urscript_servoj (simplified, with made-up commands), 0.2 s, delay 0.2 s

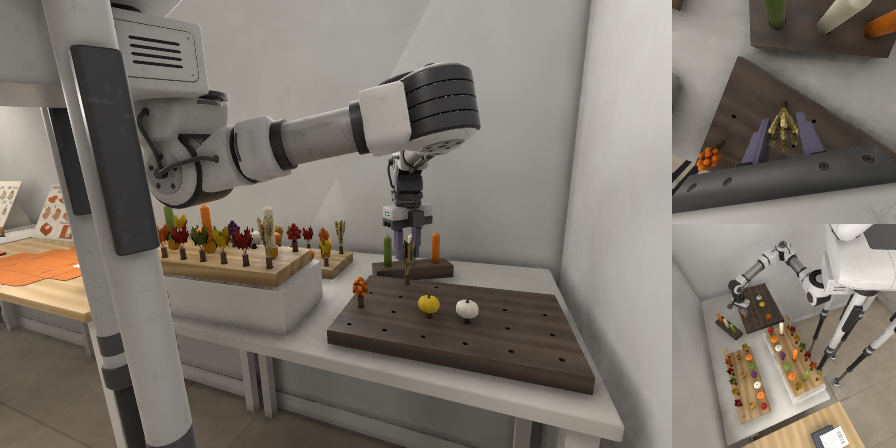R joints 62 101 -101 111 -83 76 -23, 703 -65 113, 0 1 -100, 93 -36 0, 34. Torso joints 675. Base. Camera 49 -531 382, 65 72 -23, 73 -68 -5
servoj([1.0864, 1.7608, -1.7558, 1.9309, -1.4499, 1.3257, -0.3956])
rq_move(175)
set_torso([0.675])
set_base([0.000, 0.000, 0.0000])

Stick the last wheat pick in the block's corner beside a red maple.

servoj([1.0906, 1.7749, -1.7366, 1.9320, -1.4302, 1.3388, -0.3995])
rq_move(187)
